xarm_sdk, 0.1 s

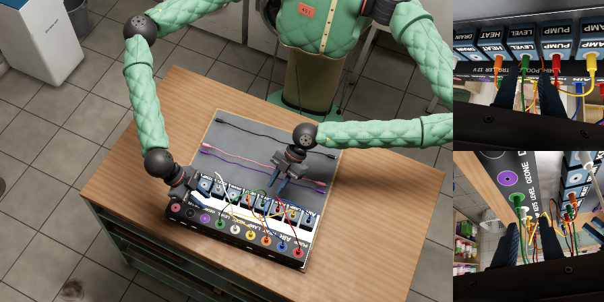R 966 -126 163, 0 65 -76, -100 0 0, 27. L 816 67 118, 63 -23 -75, 39 92 4, 27. Base. Camera 1513 183 1541, -47 -19 -86, -37 93 -1
right.set_servo_cartesian([965.6, -126.1, 163.0, -179.9, 40.8, -90.1])
right.set_gripper_position(210)
left.set_servo_cartesian([815.5, 66.9, 117.6, 176.6, 41.6, 154.9])
left.set_gripper_position(210)
base.move(0.0, 0.0, 0.0)

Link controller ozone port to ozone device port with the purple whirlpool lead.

right.set_servo_cartesian([942.1, -143.7, 190.9, -180.2, 33.2, -90.3])
left.set_servo_cartesian([798.8, 79.2, 132.6, 172.2, 34.3, 146.6])
